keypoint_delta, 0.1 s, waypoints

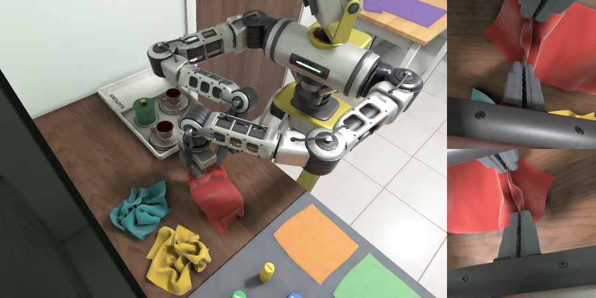R 16 689 540, -29 93 -23, -62 0 78, 2. L -39 691 493, 0 100 0, 62 0 -78, 2. Base. Camera 750, 4 76 65, 100 -5 0

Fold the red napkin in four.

R490517513503499497497499504 L490517513498500504503500497 B500500500
